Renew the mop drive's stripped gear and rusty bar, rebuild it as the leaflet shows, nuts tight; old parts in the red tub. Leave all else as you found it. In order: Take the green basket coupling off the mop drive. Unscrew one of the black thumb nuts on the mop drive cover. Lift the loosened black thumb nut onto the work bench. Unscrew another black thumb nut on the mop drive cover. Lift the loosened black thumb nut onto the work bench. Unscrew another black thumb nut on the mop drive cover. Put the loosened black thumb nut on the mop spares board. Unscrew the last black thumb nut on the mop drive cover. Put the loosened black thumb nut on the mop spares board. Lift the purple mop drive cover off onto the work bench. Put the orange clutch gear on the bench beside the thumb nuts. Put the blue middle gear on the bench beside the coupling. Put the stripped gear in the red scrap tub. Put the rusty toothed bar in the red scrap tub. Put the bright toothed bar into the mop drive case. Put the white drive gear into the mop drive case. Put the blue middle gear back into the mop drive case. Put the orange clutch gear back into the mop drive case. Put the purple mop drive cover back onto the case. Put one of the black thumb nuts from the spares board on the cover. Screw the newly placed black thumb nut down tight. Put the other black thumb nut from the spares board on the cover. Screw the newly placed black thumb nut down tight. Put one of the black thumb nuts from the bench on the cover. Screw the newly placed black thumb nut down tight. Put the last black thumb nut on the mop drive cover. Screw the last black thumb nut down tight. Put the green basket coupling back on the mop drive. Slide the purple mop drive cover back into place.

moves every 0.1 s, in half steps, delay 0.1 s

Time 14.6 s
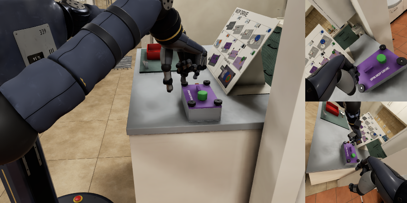C526 R513555390500600499554501584029t515516624i515578625m506543574r490540566l479539560e454536318 L531575445500600500400500503000t521456580i517452625m506456574r490460566l478461559e486543524

R563506603502466498500
R560516599502470498500 L498500500
R549546582500474498500e534498595
R537568561500478498500e520496569
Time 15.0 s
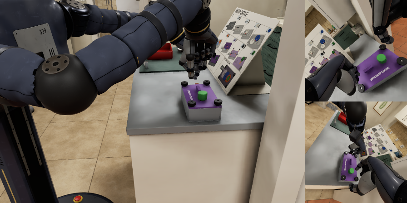C526 R527558413499600500531500595029t515516624i515578625m506543574r490540566l479539560e466533342 L531575445500600500400500503000t521456580i517452625m506456574r490460566l478461559e486543524

R523564532502484498500e509496535
R511548507502492498500e503500510
R504532498e500502498
R500520496502498500500e500502496
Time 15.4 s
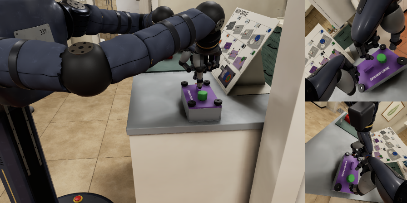C526 R531571419500600500521500598029t515516624i515578625m506543574r490540566l479539560e467533347 L531575445500600500400500503000t521456580i517452625m506456574r490460566l478461559e486543524

R500510498e500496496
R500506500e502492498
Re500492496
hold
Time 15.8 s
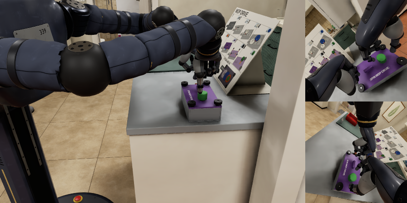C526 R531573419500600500520500598029t515516624i515578625m506543574r490540566l479539560e467532347 L531575445500600500400500503000t521456580i517452625m506456574r490460566l478461559e486543524

R500500498e500488496
Le500496502
hold
hold
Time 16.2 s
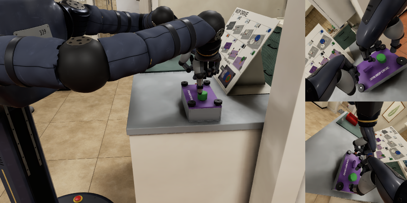C526 R531573419500600500520500598029t515516624i515578625m506543574r490540566l479539560e467530346 L531575445500600500400500503000t521456580i517452625m506456574r490460566l478461559e486542524

hold
hold
L504510504
L511526509
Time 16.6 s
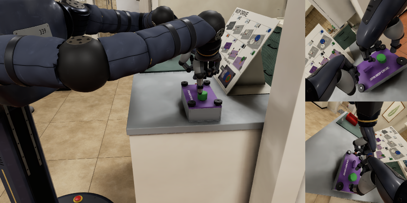C526 R531573419500600500520500598029t515516624i515578625m506543574r490540566l479539560e467530346 L531576446500600500400500503000t521456580i517452625m506456574r490460566l478461559e486542524

L513532509
L506530505
L502522502
L498516498
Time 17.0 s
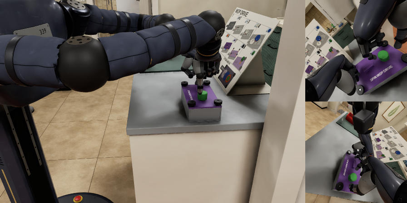C526 R531573419500600500520500598029t515516624i515578625m506543574r490540566l479539560e467530346 L533582447500600500400500503000t521456580i517452625m506456574r490460566l478461559e484544525

L498510498
L498510498
L498512500i500501500
L498514500
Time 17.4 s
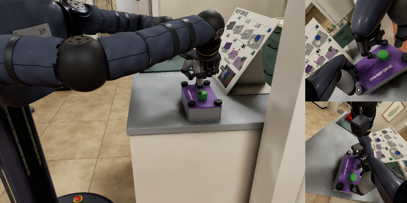C526 R531573419500600500520500598029t515516624i515578625m506543574r490540566l479539560e467530346 L533583447501600499400501502000t521456580i517453624m506456574r490460566l478461559e484544525

Li500499500
hold
hold
Li500499500
L496512498
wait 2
R506500503 Li499496501
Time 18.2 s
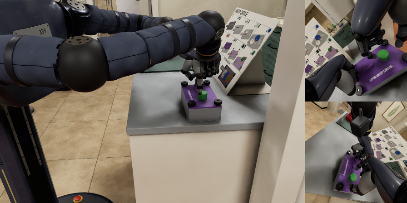C526 R531573419500600500520500598029t515516624i515578625m506543574r490540566l479539560e467530346 L533583447501600499400501502000t521457580i518455624m506456574r490460566l478461559e484544525

R510500505 L496514498
R513500507 Li500498501
R512504505
R510516503 Li499496501
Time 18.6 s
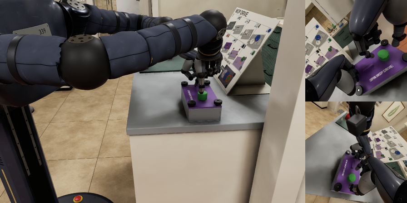C526 R533573420500600500520500598029t515516624i515578625m506543574r490540566l479539560e468530350 L533583447502600499400502502000t521457580i518454624m506456574r490460566l478461559e484544525

R504526502 L496516498502500504500i499495501
R502520500
Li499496501
hold
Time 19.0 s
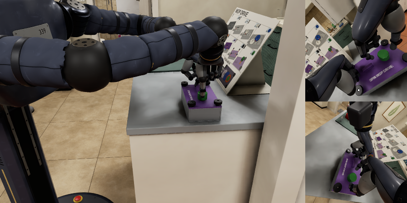C526 R533577420500600501520500598029t515516624i515578625m506543574r490540566l479539560e468532351 L533583447501600500400501502000t521457580i518454624m506456574r490460566l478461559e484544525

hold
hold
hold
R504500500 Li499495501
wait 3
R502512498t500506500i500495500 Li499495501
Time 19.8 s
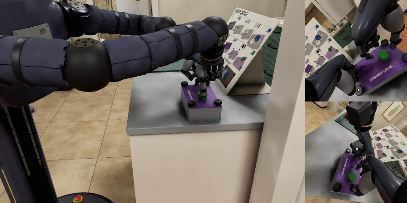C526 R534577420500600500520500598029t515516624i515578625m506543574r490540566l479539560e468532351 L533583447501600500400501502000t521457580i518454624m506456574r490460566l478461559e484544525

R502524498 Li499494501
R502522500
R502512500t500504500i500496500
Rt500503500i500496500 Li499494501
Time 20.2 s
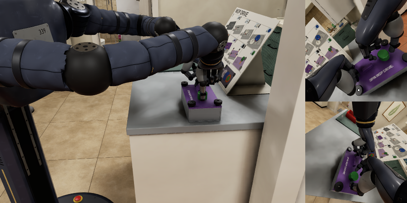C526 R534580420500600500520500598022t515522624i515574625m506543574r490540566l479539560e468534351 L533583447501600500400501502000t521457580i518454624m506456574r490460566l478461559e484544525

Rt500503500 Li499493501
Rt500504500i500496500 Li499493502
Rt500504500i500496500 Li499492502
Rt500504500 Li499491502
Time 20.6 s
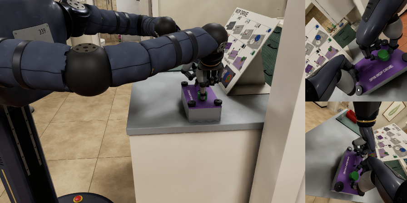C526 R534580420500600500520500598015t515526624i515569625m506543574r490540566l479539560e468534351 L533583447501600500400501502000t521457580i517454624m506456574r490460566l478461559e484544525

Rt500499500i500501500
Rt501510498i501491498m500500499r500500499l500500499 Li498490502
Rt502520494i503480494m500500497r500500497l501500497 Li498490502
Rt503528490i504473490 Li498489502
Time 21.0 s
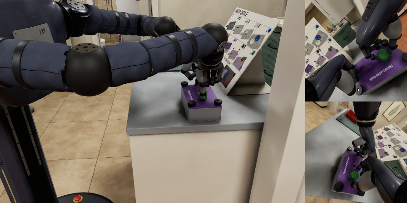C526 R534580420500600500520500598013t515528624i515568625m506543574r490540566l479539559e468534351 L533583447501600500400501502000t521457580i517453624m506456574r490460566l478461559e484544525

Rm500500497r500500497 Li498488502
R504498500t503527490i504473490m500500497r500500497l501500497 Li498488503
R504496500m500500497 Li498486503
R502494500m500500497r500500497
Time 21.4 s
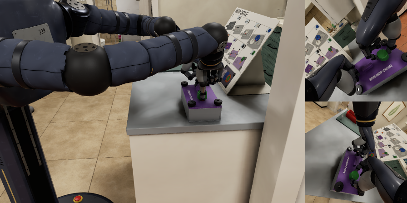C526 R534580420500600500520500598010t514529624i521566625m506544569r490540561l479539555e468534351 L533583447501600500400501502000t521456580i517452625m506456574r490460566l478461559e484544525

R502492500m500500497r500500497l500500498 L500516500i498486503
R504490500
R502488502t509526490m500500497r500501497l500501498 Li498485503
R502484502 L500514500
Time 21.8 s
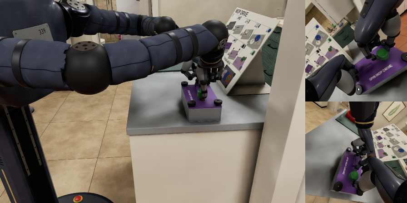C526 R534578420500600500520500598010t512529624i522565625m506544566r491540558l479539553e468533351 L533583447501600500400501502000t521456580i517452625m506456574r490460566l478461559e484544525

R502482500t510527490m500501497l500501499
R500482500
R502486500t509527490r499501499l500501499
R504494500
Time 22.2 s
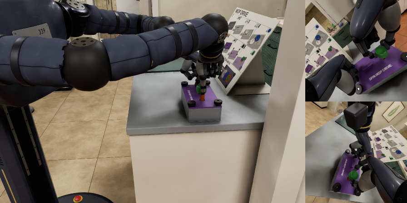C526 R533574420500600501520499598011t516529624i522566625m506545563r490541557l479541552e468531351 L532583447501600500400501502000t521456580i517451625m506456574r490460566l478461559e484544525

R504498500
Ri498473489r500502499l500501499
hold
R504504500
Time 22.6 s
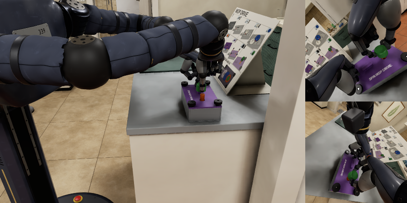C526 R533573420500600501520499598011t518529624i523566626m506545563r490542556l478542551e468531351 L532583447501600500400501502000t521456580i517451625m506456574r490460566l478461559e484544525

hold
Rt506528489
hold
R504504500
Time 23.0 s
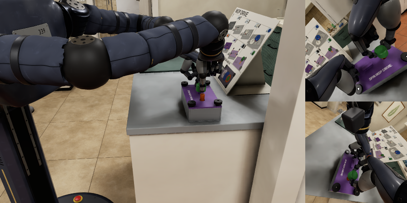C526 R534574420500600500520500598011t518529624i523566626m506545563r490543556l478542550e468531351 L532583447501600500400501502000t521456580i517451625m506456574r490460566l478461559e484544525

Rt507528489i497473488
hold
Ri494472487
Rt510528488i486473487 Li497486502
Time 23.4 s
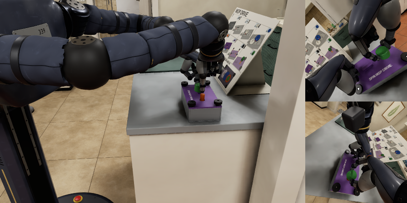C526 R534574420500600500520500598010t517529624i530564625m506545563r490543556l478542550e468531351 L532583447501600500400501502000t521456580i517451625m506456574r490460566l478461559e484544525

hold
Rt506528489i502476491 L502510500
Rt496526490 L502504500
Rt493525491 L504488500i498487502
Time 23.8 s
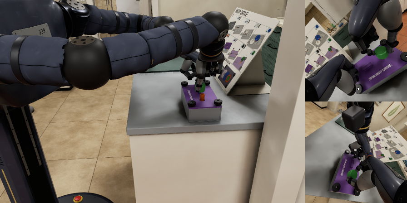C526 R534574420500600500520500598009t531531623i515565625m506545563r490543556l478542550e468531351 L532583447500600500400500502000t521456580i516448626m506456574r490460566l478461559e484544525

Rt491524491 L502468500500502502500
R500500500 L500430500500512500500i500502499
Rt492524492 L496394502500524500500i501508498
L495374506500534500500i501508498
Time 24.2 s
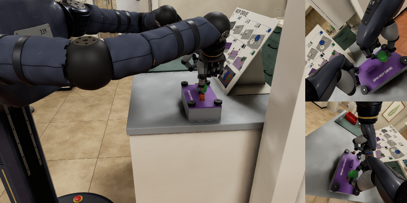C526 R534574420500600500520500598010t525530623i515566625m506544563r490543556l478542550e468531351 L532568447500600500401500512000t521456580i517448626m506456574r490460566l478461559e485540526

Rt494524491i505474490 L495372514500542500500
L487386535500546500500i500501500
L475406558500544500500
L469450565500536500500
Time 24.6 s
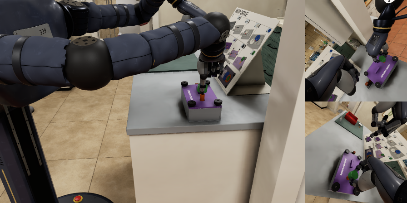C526 R534574420500600501520500598011t519529624i518567625m506545563r490543556l478542550e468531351 L529543454500600500410500543000t521456580i517452625m506456574r490460566l478461559e480531532

L473500560500524500500
R500500500 L483518538500512502500
L495510514
L500504500
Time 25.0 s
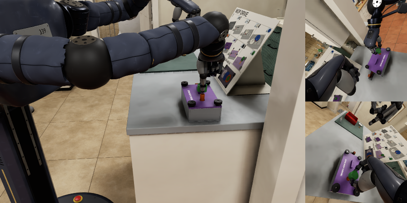C526 R534574421500600500520500598011t517529624i519567626m506545563r490543556l478542550e468531351 L525544463500600500415500553000t521456580i517452625m506456574r490460566l478461559e468528540

L500502498500500500500
hold
hold
R494492502
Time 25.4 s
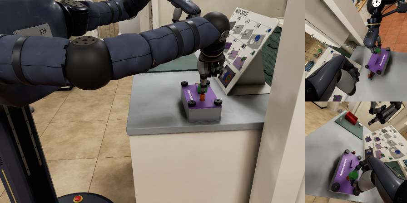C526 R534574420500600500520500598011t517529624i519567626m506545563r490543556l478542550e468531351 L525544463500600500415500553000t521456580i517452625m506456574r490460566l478461559e468528540

R485484507
R459480517e496480470
R428484532e493480458
R405498542
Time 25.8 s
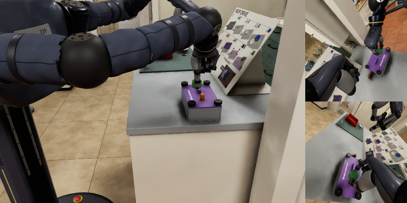C526 R525571425500600500520500598011t517529624i519567626m506545563r490543556l478542550e467528345 L526544463500600500415500553000t521456580i517452625m506456574r490460566l478461559e468528540

R396518549
R411552542
R438586529e495534490
R467592515
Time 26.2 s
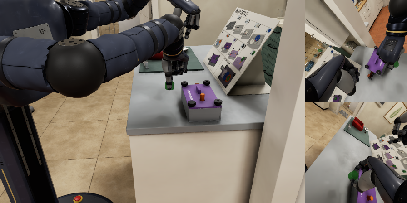C526 R507581433500600500521500598011t517529624i519567626m506545563r490543556l478542550e465531340 L525544463500600500415500553000t521456580i517452625m506456574r490460566l478461559e468527540

R486576505500500500500t503526490i501473489
R496552500
R500532500
R500518500
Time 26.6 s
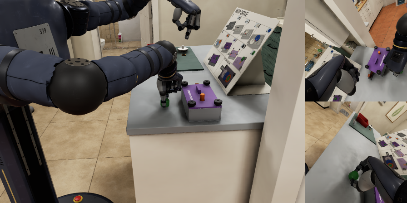C526 R505594434500600500521500598011t518529624i515566625m506545563r490543556l478542550e465538341 L525544463500600500415500553000t521456580i517452625m506456574r490460566l478461559e468527540

R500508500
R500504500
hold
hold
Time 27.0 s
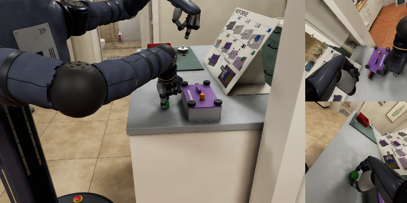C526 R505595434500600500521500598011t519529624i515566625m506545563r490543556l478542550e464539341 L525544463500600500415500553000t521456580i517452625m506456574r490460566l478461559e468527540

Rt500518495i503483495
Rt500504499i501496499
Rt500499500i500501500
Rt500498500i499502500
Rt500497500i500503500
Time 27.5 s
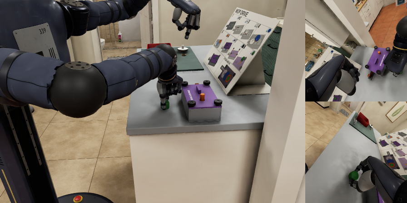C526 R505595434500600500521500598014t519527624i515568625m506545563r490543556l478542550e464539341 L525544463500600500415500553000t521456580i517452625m506456574r490460566l478461559e468527540

Rt500494500i500505500m500500501r500499501l500500501
Rt498491500i500509500m500499505r500498504l500498504
Rt497493500i500505500m500500506r500499504l501497504
Rm500500506r500499507l500499503
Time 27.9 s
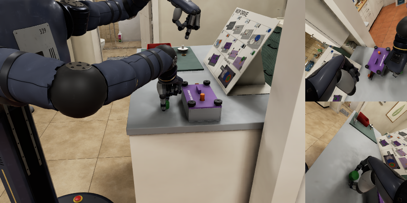C526 R505595434500600500521500598024t518520624i515575625m506544566r490541558l478541553e464539341 L525544463500600500415500553000t521456580i517452625m506456574r490460566l478461559e468527540

Rt498499500m500500506r500499505l501498503
Rm500499505r500500504l501498503
Rr500500502l501499503
Rr500500502
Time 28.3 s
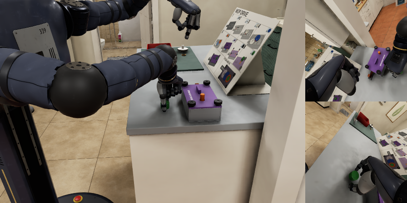C526 R505595434500600500521500598027t515517624i515575625m506543573r490541564l479538557e465539341 L525544463500600500415500553000t521456580i517452625m506456574r490460566l478461559e468527540

R500498500
R500496500l500500501
R500494500l500500501
R500488498
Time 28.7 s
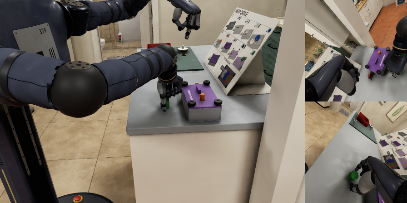C526 R505595434500600500521500598027t515517624i515575625m506543574r490541565l479538558e465539341 L525544463500600500415500553000t521456580i517452625m506456574r490460566l478461559e468527540

R500476498l500501501
R500458498500502500500e504472498
R498430496500508500500e503452492
R497406488500516500500e498438480
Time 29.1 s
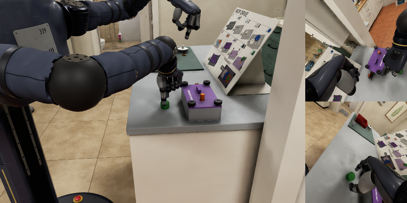C526 R505588434500600500522500598027t515517624i515575625m506543574r490541566l479539559e465536340 L525544463500600500415500553000t521456580i517452625m506456574r490460566l478461559e468527540

R491398469500524500500e489430463
R485406443500530500500e477432444
R479436415500534502500e461446421
R475464396500536502500e446464404
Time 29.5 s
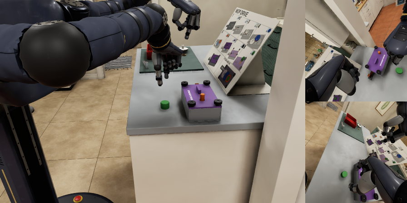C526 R503567425501600500541500591027t515517624i515575625m506543574r490541566l479539559e462521332 L525544463500600500415500553000t521456580i517452625m506456574r490460566l478461559e468527541

R474486386500538500500e436478401
R472498384500540500500e428484406
R470502384500540502500e423488414
R470500384498540502500
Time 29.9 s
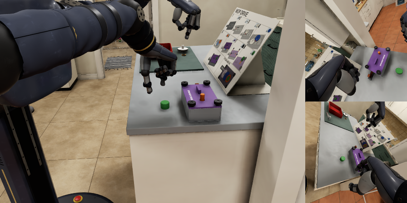C526 R496564396501600501569499573027t515517624i515575625m506543574r490541566l479539559e444514306 L525544463500600500415500553000t521456580i517452625m506456574r490460566l478461559e468528540

R472500384498538502500
R472502384498534502500
R472504384498532500500
R475508394500526500500e408506454
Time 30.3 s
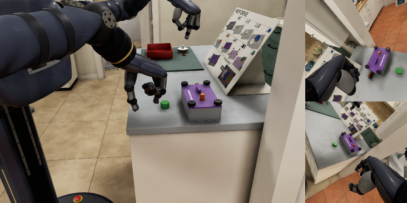C526 R490564370501600500586499551027t515517624i515575625m506543574r490541566l479539559e423516291 L525544463500600500415500553000t521456580i517452625m506456574r490460566l478461559e468528540

R481520419500518502500
R488522449498510502500
R496514478498504500500
R500504496
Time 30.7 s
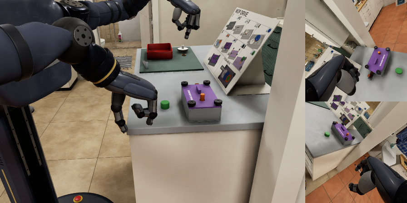C526 R487568358500600500590500543027t515517624i515575625m506543574r490541566l479539559e412518286 L525544463500600500415500553000t521456580i517452625m506456574r490460566l478461559e468528540

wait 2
R500500500
hold
R498498500
hold
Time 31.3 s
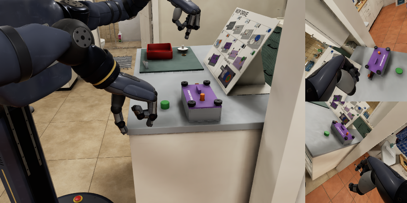C526 R487568358500600500590500543027t515517624i515575625m506543574r490541566l479539559e412518286 L525544463500600500415500553000t521456580i517452625m506456574r490460566l478461559e468528540

hold
hold
Li500499500
Lt499500511i499488503m500500506
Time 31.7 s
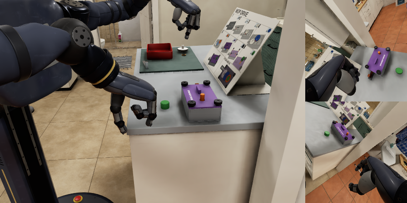C526 R486568358500600500590500543027t515517624i515575625m506543574r490541566l479539559e412518286 L525544463500600500415500553000t521456580i517452624m506456574r490460566l478461559e468528540

Lt497510532i500470505m499494526
Lt495535543i504454502m499469545
Lt495553531i504457498m500444543l501500500
Lt497546512i506472495m501449524
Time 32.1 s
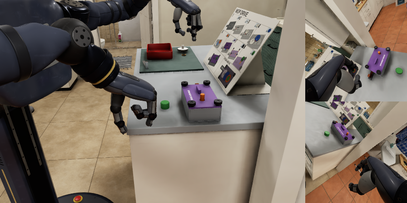C526 R486568358500600500590500543027t515517624i515575625m506543574r490541566l479539559e412518286 L525544463500600500415500553052t517486624i520408628m505430620r490460566l478461559e468528540

Li504486497m501466506
Lt499510498m501485500
hold
hold
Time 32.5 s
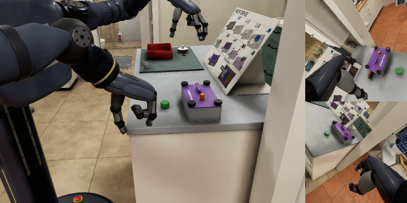C526 R486568358500600500590500543027t515517624i515575625m506543574r490541566l479539559e412518286 L525544463500600500415500553096t515513623i524395624m507394626r490460566l479461560e468528540

Li500499500
L500498500t500494501i500509501m500506499
L502494498500502500500t500488501i500516501m500512499
L503490492500506500500m500511500
L506486481500510500500t501488500i500511499m500512500
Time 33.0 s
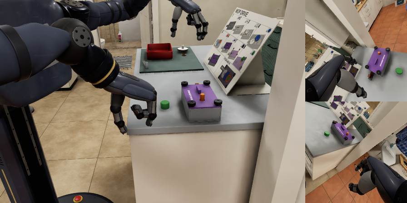C526 R486568358500600500590500543027t515517624i515575625m506543574r490541566l479539559e412518286 L526543462500600500417500555081t514502624i523409625m506404625r490460566l479461560e470528539

L515484463500522500500t501491500i500512500m500512500
L524488430500542500500t500491500i500513500m500512500e570514446
L534494405500562500500t500489500i500507500m500512500e584518427
L537496397500576500500t500488500i500505500m500511500
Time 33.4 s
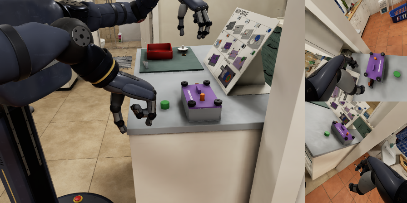C526 R486568358500600500590500543027t515517624i515575625m506543574r490541566l479539559e412518286 L531540448500600500437500578056t515491624i523422625m506418625r490460566l479461560e484531528

L537500397500584500500t500490500i500503500m500505500
L534500403500586498500t500497500m500504500
L531508409500586498500t500497500i500502500
L529526415500586500500t500496500i500502500m500503500
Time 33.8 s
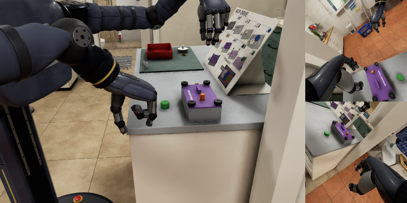C526 R486568358500600500590500543027t515517624i515575625m506543574r490541566l479539559e412518286 L538541427500600501498499600043t515483624i523425625m506425625r490460566l479461560e501534503

L528550425500586500500t500501500i501500500m500501500
L521574442498586498500t500499500
L515594461498584498500m500499500
L510606477500580498500t500499500
